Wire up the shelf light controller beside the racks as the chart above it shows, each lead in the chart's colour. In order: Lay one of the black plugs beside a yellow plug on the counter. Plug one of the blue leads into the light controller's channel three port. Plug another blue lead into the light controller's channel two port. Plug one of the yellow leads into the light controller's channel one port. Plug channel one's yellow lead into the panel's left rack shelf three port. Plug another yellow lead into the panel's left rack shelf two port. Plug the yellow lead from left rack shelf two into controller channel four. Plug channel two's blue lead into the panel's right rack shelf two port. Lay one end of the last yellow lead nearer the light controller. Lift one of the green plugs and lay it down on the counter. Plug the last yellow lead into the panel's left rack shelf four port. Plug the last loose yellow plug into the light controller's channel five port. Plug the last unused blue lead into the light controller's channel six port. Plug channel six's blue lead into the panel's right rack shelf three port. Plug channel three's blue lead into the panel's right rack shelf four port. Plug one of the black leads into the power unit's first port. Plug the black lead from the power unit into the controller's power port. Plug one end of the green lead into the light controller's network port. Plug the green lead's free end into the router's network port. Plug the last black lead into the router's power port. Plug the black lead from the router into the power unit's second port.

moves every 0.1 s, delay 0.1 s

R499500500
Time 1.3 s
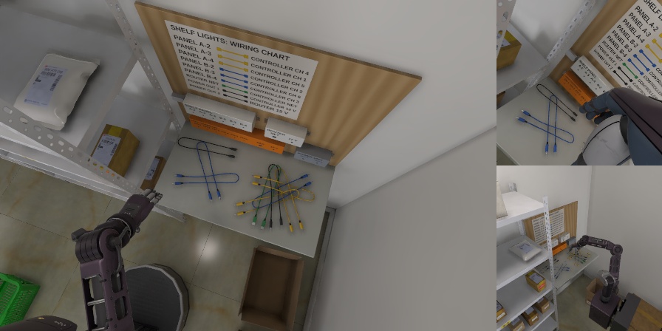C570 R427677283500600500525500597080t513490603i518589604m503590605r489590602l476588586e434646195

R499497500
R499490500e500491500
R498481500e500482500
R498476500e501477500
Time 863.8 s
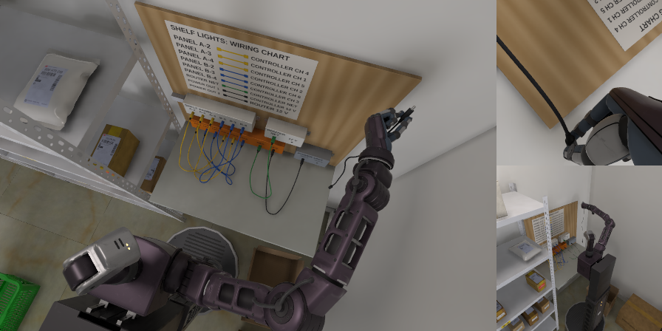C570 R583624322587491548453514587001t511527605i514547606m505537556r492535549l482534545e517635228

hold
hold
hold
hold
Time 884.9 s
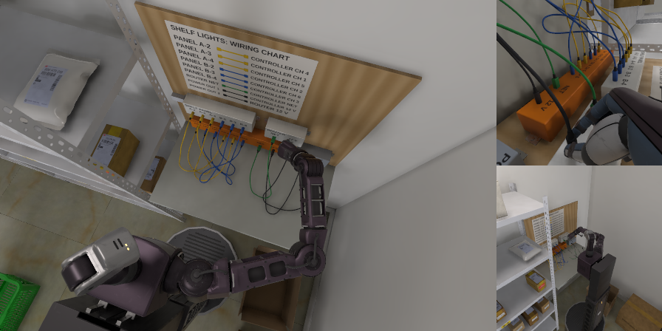C570 R539725347535571561407517534001t512530605i515548606m506538553r491536547l482535543e539697250

Ri502480491
hold
hold
hold
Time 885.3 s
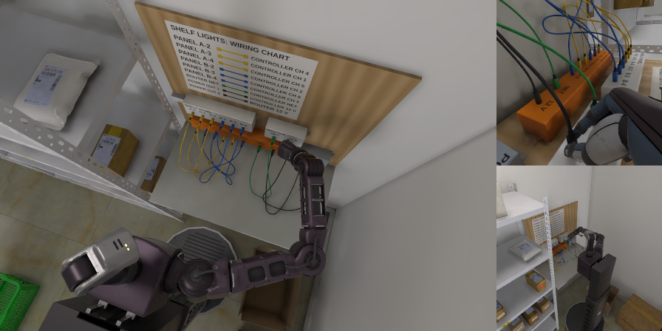C570 R539725347535571562407517533000t511530605i514548606m506538553r491536547l481535543e539698250

hold
R499499503500498500500t502524490i503477489
R500499504500497500500t502525489i503476488
R500499505499496500500
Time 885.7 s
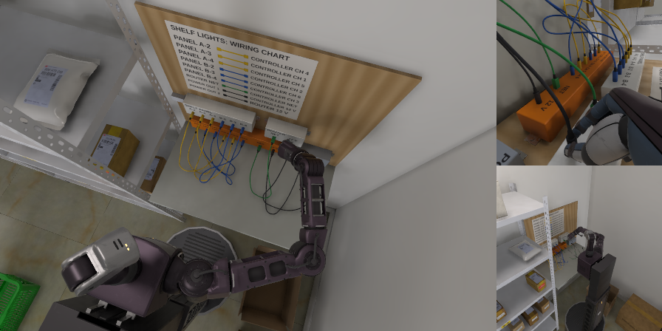C570 R539725347534571562407517532000t512530605i514548606m506538553r491536547l481535543e539698251

R501500506499495500500
R500500507499495500500i503476488
R500500508500495500500
R501501509500495500500
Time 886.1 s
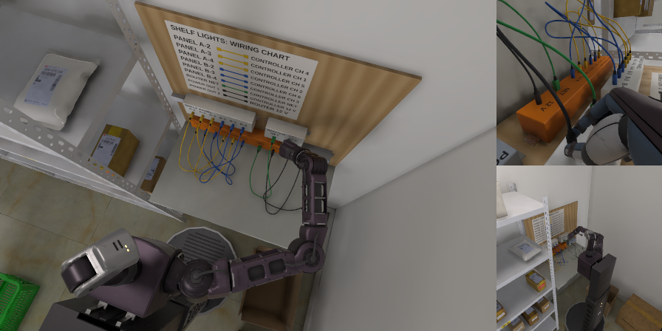C570 R540725348530572563405517527000t512530605i515548606m506538553r491536547l481535543e538698253

R502501510500495500500
R502501512499496500500
R503501512499496500500
R502502512t501524489
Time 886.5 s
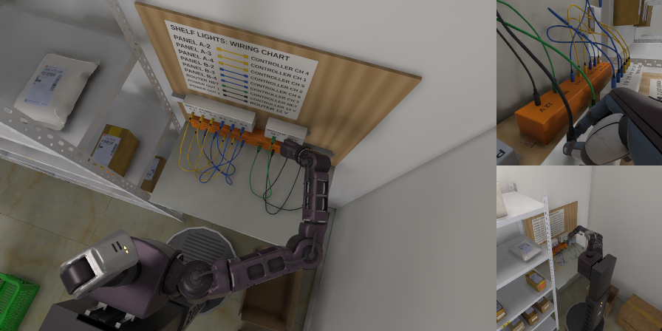C570 R540724349526572564404517520000t514531605i514549606m506538553r491536547l481535543e537698256

R501501508501500500500
R499501505502507499500
R498502503502513499500
R496502500503515499500
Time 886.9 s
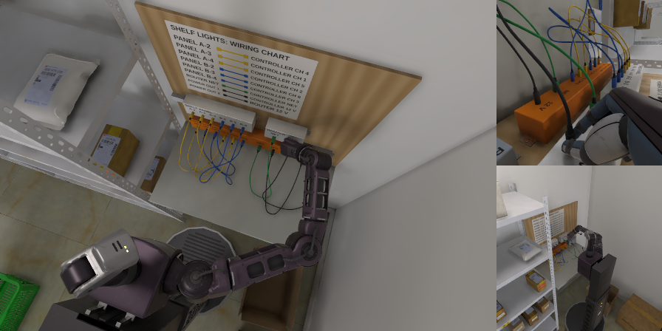C570 R540725350527572564404517521000t516531605i514549606m506538553r491536547l481535543e537698257

R496501498503514500500
R496501498502509500500
Rt504522492i504478491
Rt504515495i503485495r500501499
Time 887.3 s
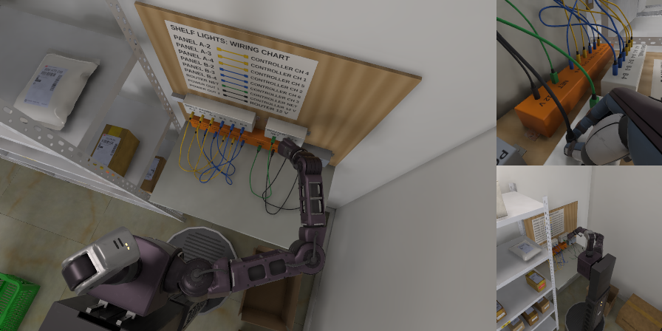C570 R540725349538570560409516538000t512530605i513548606m506538553r491536547l481535543e539697251

Rt504514496i502488496
hold
Rt503517494i501485494
Rt502509498i501492498
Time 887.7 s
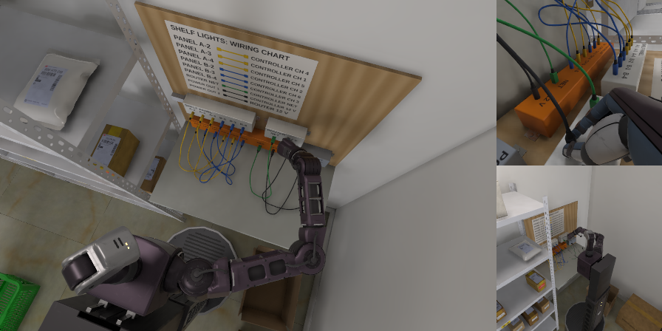C570 R539725349538570560409517539001t513529605i513548606m506538553r491537547l481535543e539697251

Rt501500500i501500500
Rt501498500i501502500
Rt501496500i501504500
Rt500491499i500510499m500500502r500499502l500500501
Rt500493499i499508499m500497504l501498503
Rt500496499i499504499m500500505r500498506l501498504
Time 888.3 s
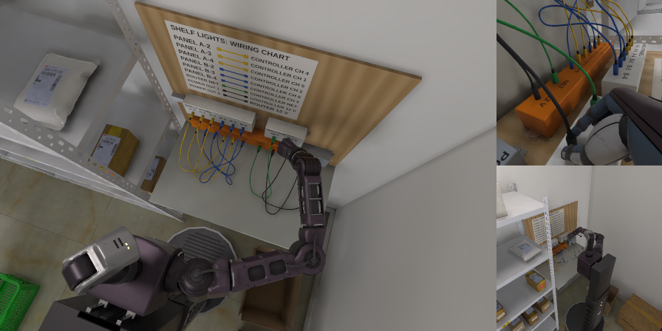C570 R539725349538570560409517539008t513525605i514553606m506538553r491536547l481535543e539698251

Rt500500499m500500505r500499503l500499502
R498496498t500501500m500500505r500498503l501499502
R496491496i499499500m500500504r500499503l501499502
R495486490500502500500m500500502
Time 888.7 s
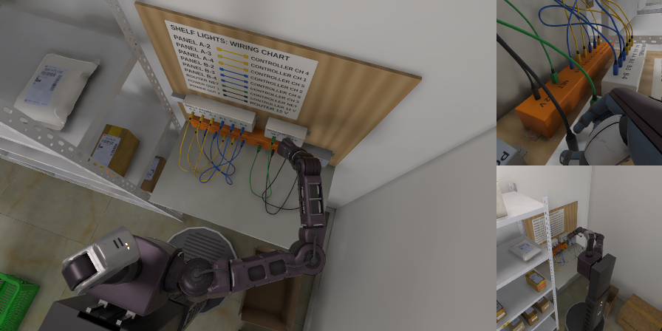C570 R539725349538570560409517539013t513521604i513557605m506536559r491534552l482533546e539697251

R494483482501506501500m500500502
R502490471502511502500r500500502l500500501
R515505460503515503500
R527524456503516504500
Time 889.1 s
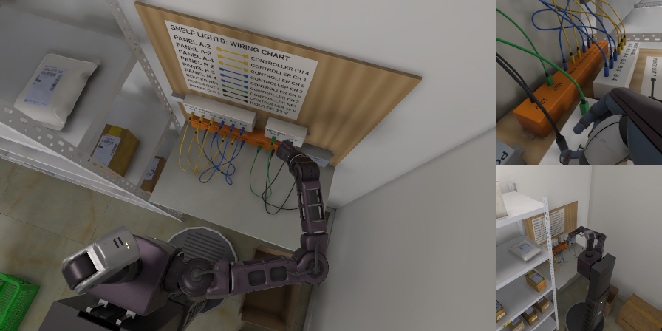C570 R538720342542570558412515546012t513521605i512557605m506536562r491533554l482532549e540695243

R534540460503514503500l500501501
R536549467502513503500
R537550472502512502500
R536549474502512502500
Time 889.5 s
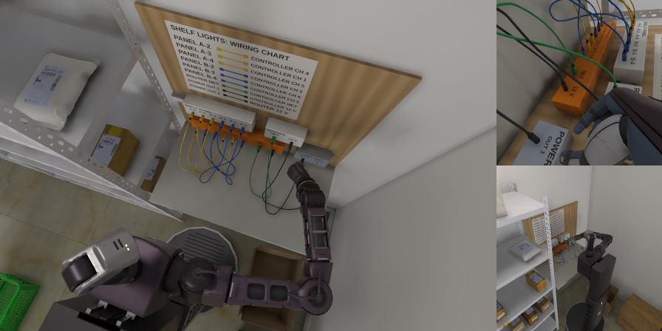C570 R551733326550570551423509563012t513521605i512557605m506536562r491533556l482533550e539693226

R535549476502511502500
R535551478502512502500
R533552481502513502500
R527547485502514502500
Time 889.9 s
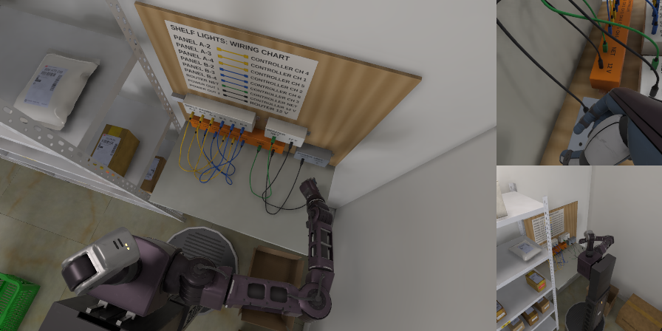C570 R566753316555570545434504575012t513521605i512557605m506536562r491533556l482533550e538695222

R517537491502513502500
R507522496501509501500
R501509499
R499501500500501500500
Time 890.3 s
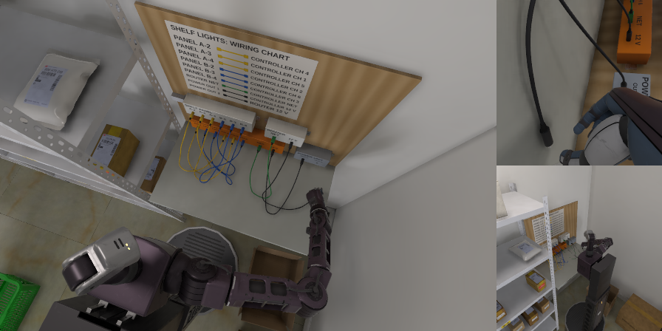C570 R574769311560571537447501585012t513521605i512557605m506536562r491533556l482533550e538702224

hold
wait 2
R498499501
hold
R497499502
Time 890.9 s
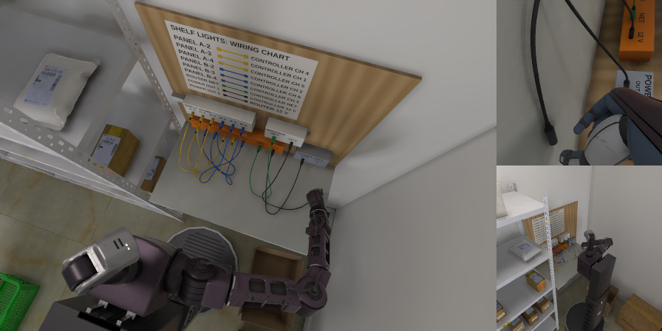C570 R574770311561571537448501585012t513521605i512557605m506536562r491533556l482533550e538702224

hold
hold
hold
R498506501503500502500
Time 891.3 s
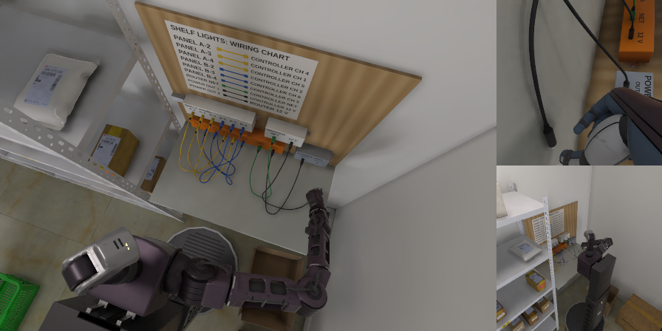C570 R574769311561571537448500585012t513521605i512557605m506536562r491533556l482533550e538702225

R497513501506500504500e495524496
R498517498505500504500
R500513499
R500510500501500500500
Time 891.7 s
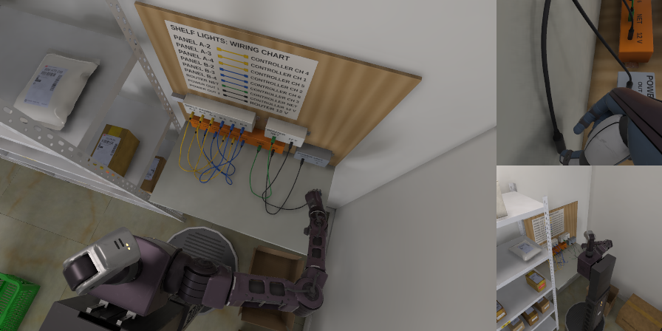C570 R573774311558571541448494585012t513521605i512557605m506536562r491533556l482533550e536708224

R499508500
R498506500
R499503500t500501500
Rt502500500
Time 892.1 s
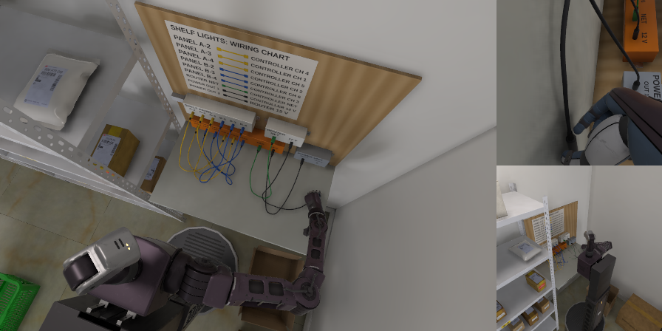C570 R573777311558571541448493585012t511522604i512557605m506536562r491533556l482533550e535712224

Rt503500500
hold
Rt504500500
R499502501
Rt503504501i500495500
hold
Rt503504500i501494500
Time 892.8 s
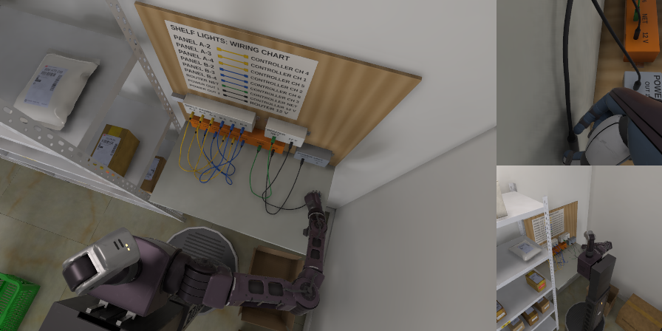C570 R573777311558570541448493585011t510523604i512556605m506536562r491533556l482533550e535712224

Rt503507500i501494500
Rt503507500i501494500
Ri501494500
Rt503502499
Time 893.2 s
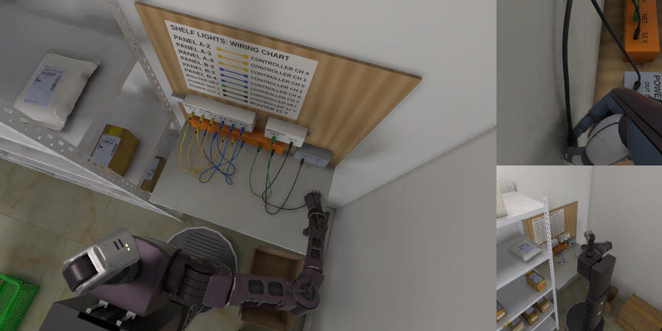C570 R573777311558570541448493585003t510527605i513550606m506536563r491533556l482533550e535712224

R500503501t503507498i501493498m500500499r500500499
Rt503511497i502490496m500500497r500500497l500500498
Rl501500498
R499502500i502488496m500500497
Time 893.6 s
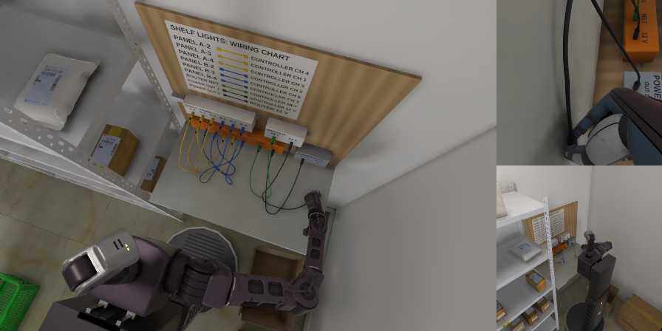C570 R573777311558570541448493585001t511529605i513549606m506536561r491533555l482533550e535713224

R499500500m500500497r500500498l501500498
R499498500
hold
Rt502509498i502490497m500500497r500500498l500500498
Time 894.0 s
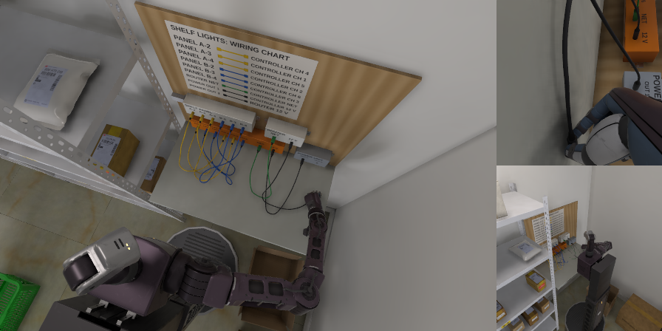C570 R573777311557571541448493585001t511529605i513549606m506536558r492533552l483533547e535712224

Rt501506498i501493498m500500498
Rm500501499r500501499l500501499
hold
Rt501507498m500500501
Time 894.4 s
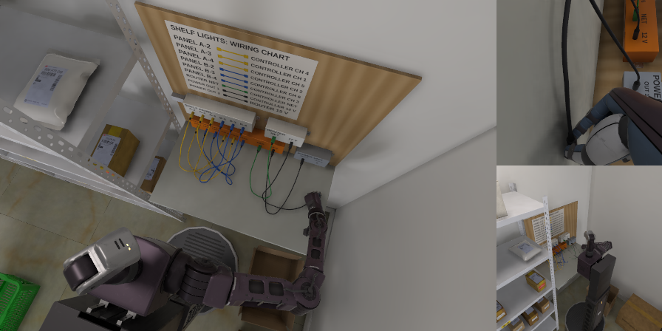C570 R573777311558571541448493585001t511528605i513548606m506536556r492533550l482533545e535712224

hold
R500499500
hold
R500499500
hold
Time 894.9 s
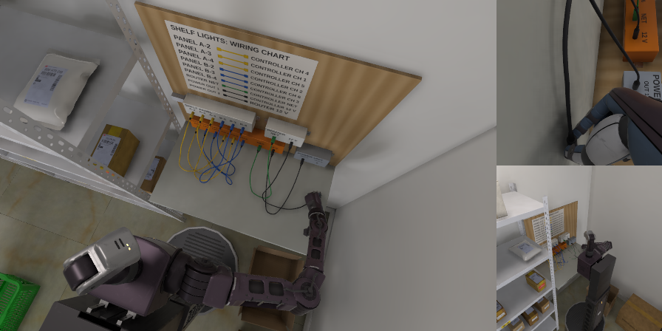C570 R574777311558571541448493585001t511528605i513548606m506536556r492534550l482534545e535712224

hold
hold
R499497500
R499495500
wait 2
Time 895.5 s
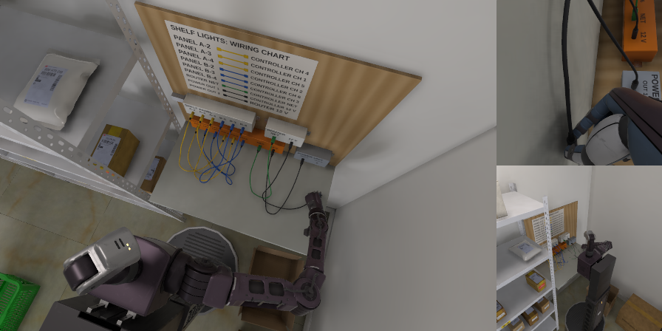C570 R574776311558571541448493585001t511528605i513548606m506536556r492534550l482534545e536711223

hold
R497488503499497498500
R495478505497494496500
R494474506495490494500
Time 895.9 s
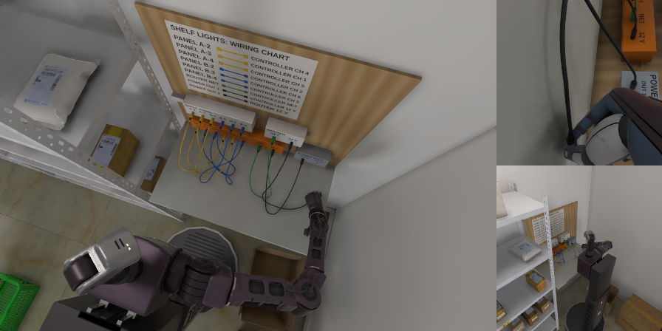C570 R574775311558570542447494584001t511528605i513548606m506536556r492534550l482534545e536710223

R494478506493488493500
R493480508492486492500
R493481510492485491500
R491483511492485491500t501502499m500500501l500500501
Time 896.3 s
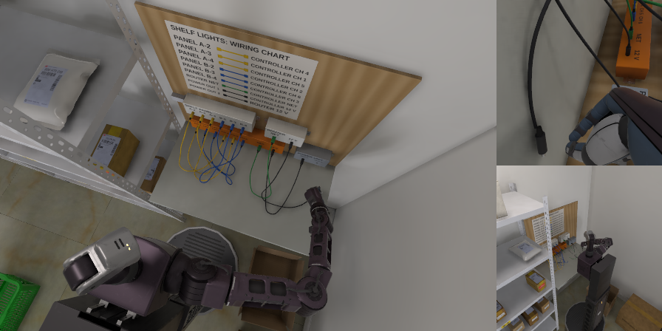C570 R572765314557569545434506575000t512533604i514543605m506536556r492534550l482534545e538701225

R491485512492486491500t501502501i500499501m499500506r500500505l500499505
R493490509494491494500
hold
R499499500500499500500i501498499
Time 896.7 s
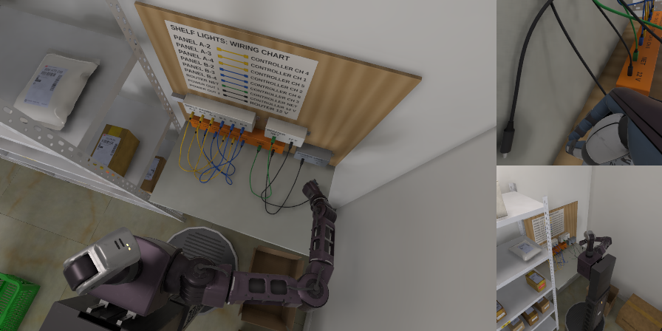C570 R569760318557567548424521561000t512533605i514544606m505536561r492534554l482533549e539700228

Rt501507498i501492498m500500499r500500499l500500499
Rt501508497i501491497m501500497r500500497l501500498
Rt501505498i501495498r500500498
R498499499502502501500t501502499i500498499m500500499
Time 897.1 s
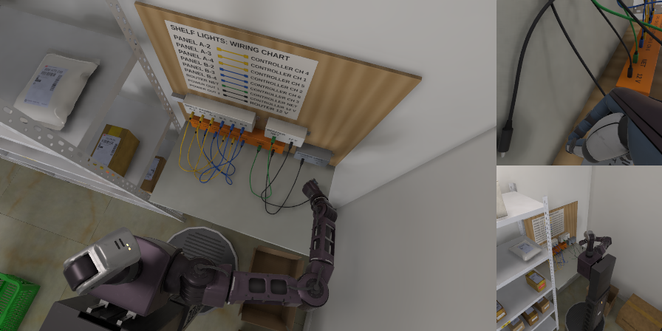C570 R569760318556567548423521560000t512534605i514543605m505536561r492534554l482533549e539700228

R498499497506504503500t501496500i499506501m500500501r500500501l500500501
R498500494511507506500t501490500i499512500m500500503r500500502
R499500493515510508500t501489500i499513500
R502501492515514507500l500500501
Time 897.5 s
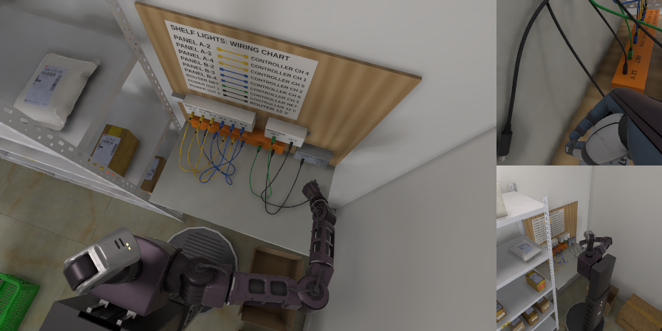C570 R569760317556566551425513565000t513531604i513547606m505536561r492534554l482533549e538699225

R505501494513516506500r500500501
R506503495510517505500
R508506496507520505500
R510511497502522505500
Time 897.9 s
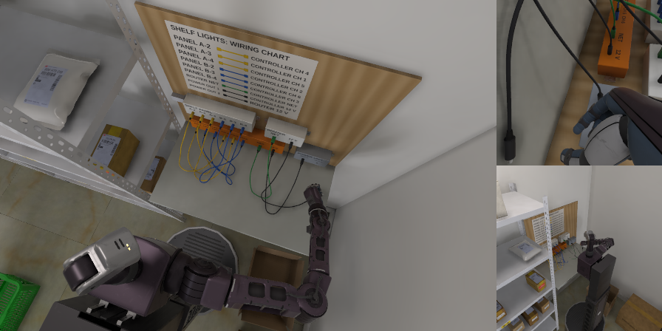C570 R571760314561561550440494580011t513523604i513557605m506536563r492534555l482533550e537702220

R510515499496522505500e500510509
R508517501491520505500e502505515
R504515501490514504500
R501512501492508503500
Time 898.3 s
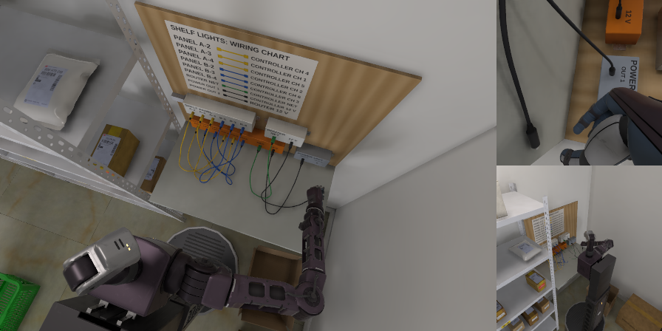C570 R575766313568567529467493594012t513522604i513557605m506536563r492534556l482533550e537706222

R499506501495503501500
R499501500
hold
hold
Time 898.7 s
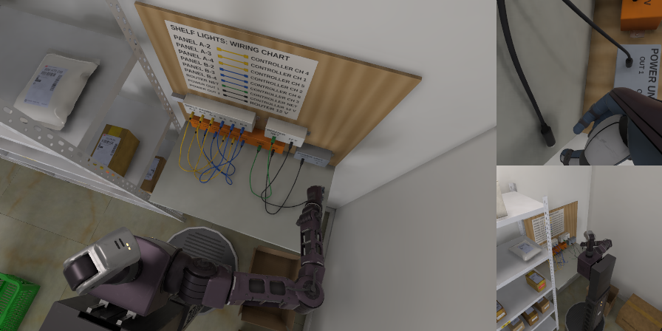C570 R576769313568571519473500596012t513522604i513557605m506536563r492534556l482533550e537707225

R497508499505497501500
R495516497508495502500
R495519495506496502500
R498514497502498501500
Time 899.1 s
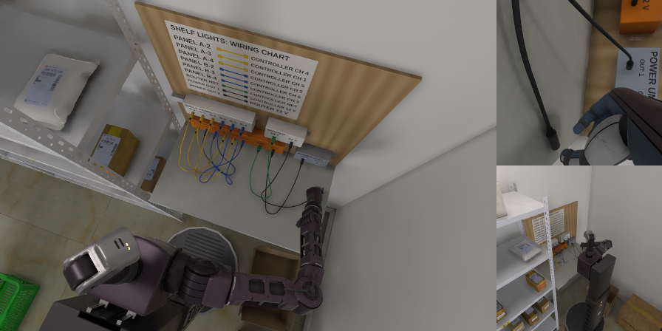C570 R575772312567570525470495595012t513522604i513557605m506536563r492534556l482533550e536709224

R499510500
R499507501
hold
R499502500
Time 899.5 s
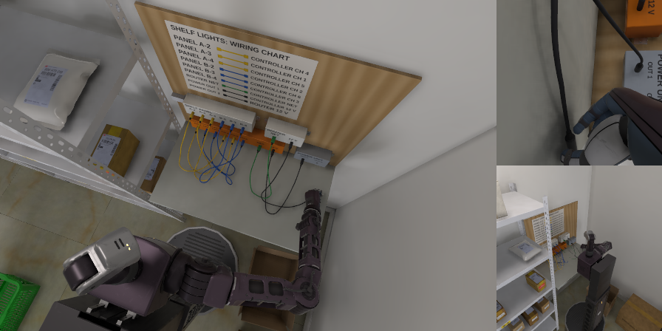C570 R575777312565571527469493595011t512522604i513557605m506536563r492534556l482533550e535713224

hold
hold
R499502500
R499503500t502504500i500495500
hold
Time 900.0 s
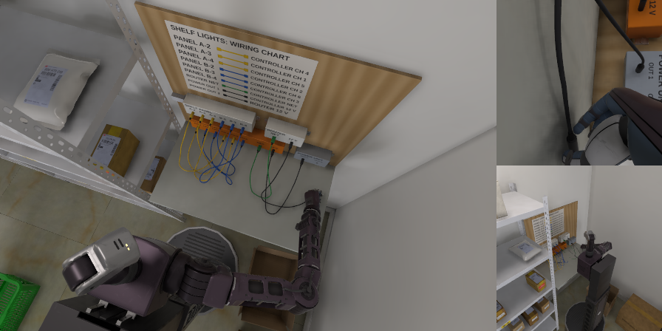C570 R574777312566570527469493595011t511523604i513557605m506536563r492534556l482533550e535713224

R500503501t502505500i500495500
Ri501494500
Rt503504500i501494500
Rt503504501i501494500
